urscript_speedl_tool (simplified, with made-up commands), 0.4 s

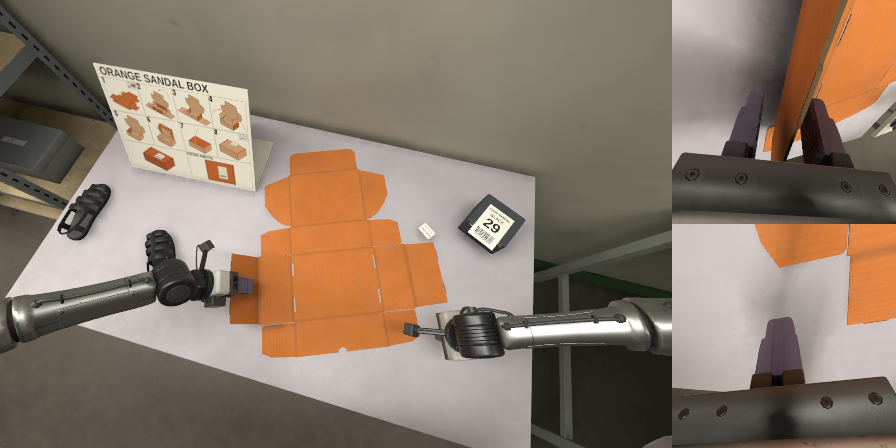R 255 724 1, 0 100 0, -9 0 100, 0. L -239 738 112, 55 83 6, 83 -56 9, 37. Base. Head 0 69. Camera 804, 0 93 36, 100 0 0

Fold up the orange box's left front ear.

right: speedl(in_tool([0.000, 0.000, 0.000, 0.00, 0.00, 0.00]), a=5)
right: rq_move(255)
left: speedl(in_tool([0.002, -0.001, -0.031, 0.00, 0.00, 0.00]), a=5)
left: rq_move(145)
set_base([0.000, 0.000, 0.000])
set_head([0.00, 0.00])
